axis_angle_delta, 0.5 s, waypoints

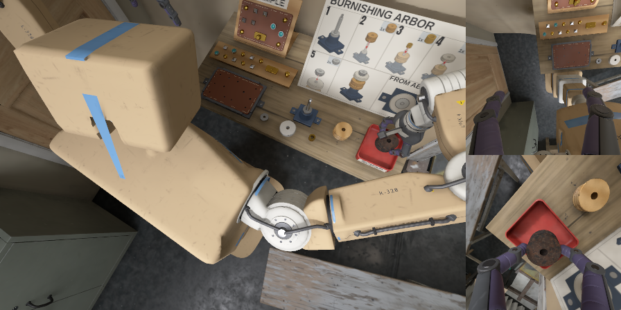R 403 -435 75, 0 1 -100, 68 74 0, 50, tips 0 -33 146, 0 34 146. L 309 267 359, 0 0 -100, 0 -100 0, 126, tips 0 75 146, 0 -74 147. Base. Camera -3 -258 848, 16 26 -95, 53 -84 -14

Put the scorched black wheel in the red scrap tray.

right position: -0.2 0.2 -2.5; gripper: 3.5; thumb: 0.0 1.8 -0.5; index: 0.0 -2.5 -0.7
left position: 0.0 0.0 0.0; rotation: -0.67 -0.74 0.02 0.1
base: 0.0 0.0 0.0
